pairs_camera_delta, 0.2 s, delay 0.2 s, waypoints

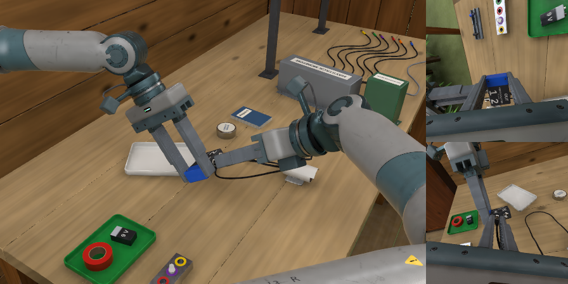R 24 34 818, -71 23 66, 66 -11 74, 12. L -31 57 833, 49 84 23, -71 23 66, 49. Camera 653, 1 -82 -57

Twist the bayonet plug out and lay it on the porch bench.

R: position x=+2 y=+0 z=+0 rotation rx=+37.0 ry=-12.2 rz=-34.9 grip=-12 | L: position x=+0 y=+0 z=-1 rotation rx=+0.1 ry=+0.2 rz=+0.2 grip=-10
